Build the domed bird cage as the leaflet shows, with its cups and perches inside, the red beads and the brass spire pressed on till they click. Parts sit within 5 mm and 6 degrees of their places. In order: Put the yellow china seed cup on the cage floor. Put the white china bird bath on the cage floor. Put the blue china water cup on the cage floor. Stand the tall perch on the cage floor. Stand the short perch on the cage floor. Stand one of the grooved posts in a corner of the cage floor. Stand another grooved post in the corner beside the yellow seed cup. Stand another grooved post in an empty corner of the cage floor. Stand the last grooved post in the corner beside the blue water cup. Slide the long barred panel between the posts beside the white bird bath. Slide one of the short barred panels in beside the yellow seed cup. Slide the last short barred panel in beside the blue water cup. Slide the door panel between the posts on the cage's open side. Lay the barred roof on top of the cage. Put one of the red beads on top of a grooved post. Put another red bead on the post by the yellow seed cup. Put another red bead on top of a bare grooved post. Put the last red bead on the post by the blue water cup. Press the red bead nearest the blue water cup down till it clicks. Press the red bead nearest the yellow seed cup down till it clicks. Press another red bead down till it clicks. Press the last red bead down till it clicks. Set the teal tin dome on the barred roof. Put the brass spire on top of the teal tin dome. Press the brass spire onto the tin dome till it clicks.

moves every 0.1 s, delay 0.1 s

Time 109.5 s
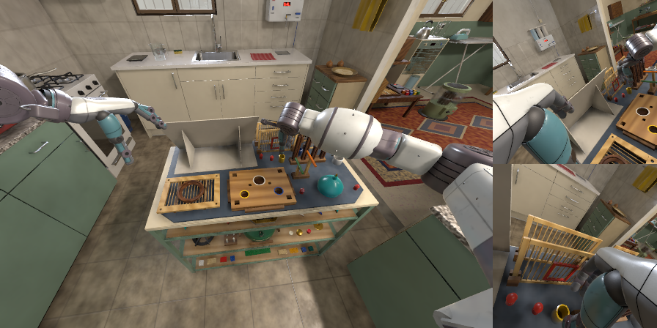C546 R546630406500600500539500592044t521526653i530590654m506590654e631574314 L425575346523597511463520409119t521514652i530370654m506370654e335536224 E486546

R501504500 L500525498503505499500e499505495
L500513499
hold
hold
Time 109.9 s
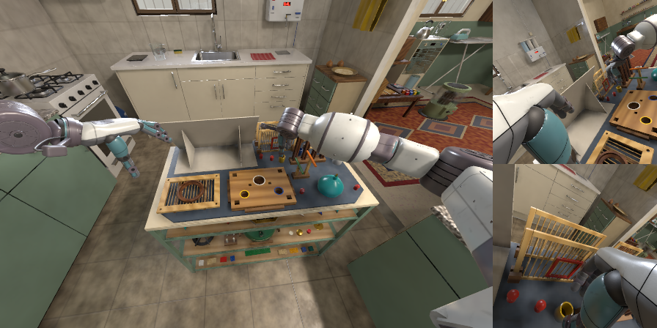C546 R546633406500600500539500592044t521526653i530590654m506590654e630575314 L425586344526595515454525415119t521514652i530370654m506370654e335540220 E486546

hold
R500507500
R500513501
R500518501
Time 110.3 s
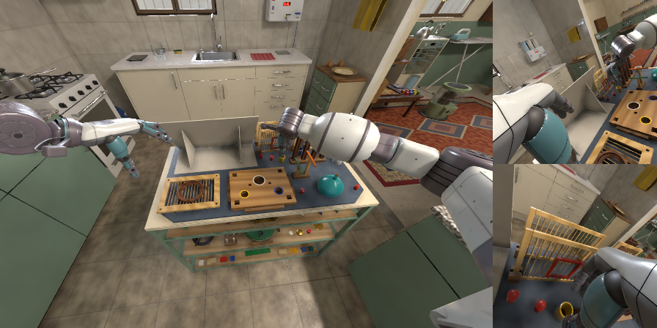C546 R546634406500600500539500592044t521526653i530590654m506590654e630575314 L425586345526595515455525415119t521514652i530370654m506370654e335540221 E486546

R500518500e498503499
R500517499
R500512500
R500508500
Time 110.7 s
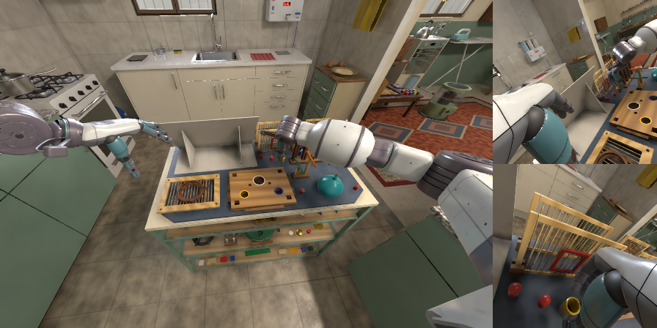C546 R546642406500600500539500592044t521526653i530590654m506590654e630578313 L425587345526595514455525415119t521514652i530370654m506370654e335540221 E486546

hold
hold
hold
Rt500504500i500497500m500497500
Rt500505500i500496500m500495500
